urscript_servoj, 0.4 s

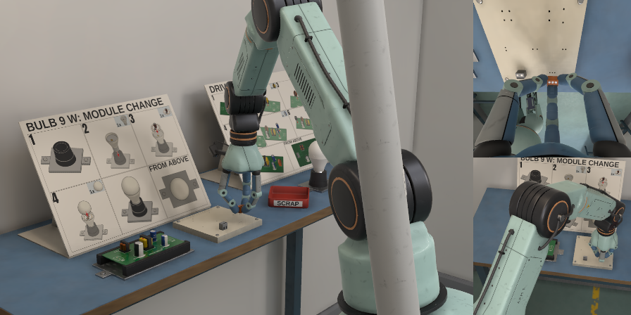R joints 50 35 92 11 47 84, 330 -415 53, 0 0 -100, -78 -63 0, 11, tips 0 -16 147, 15 10 146, -6 4 146. Torso joints 215. Camera -195 1038 607, 34 -90 -27, -94 -35 0
servoj([0.8677, 0.6074, 1.6063, 0.1883, 0.8200, 1.4707])
rq_move(235)
set_thumb([0.000, -0.016, 0.147])
set_index([0.015, 0.010, 0.146])
set_middle([-0.006, 0.004, 0.146])
set_torso([0.215])

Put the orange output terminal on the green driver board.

servoj([0.7817, 0.5279, 1.6552, 0.1840, 0.8362, 1.1298])
rq_move(255)
set_thumb([0.000, -0.009, 0.144])
set_index([0.006, 0.002, 0.141])
set_middle([0.000, 0.000, 0.142])
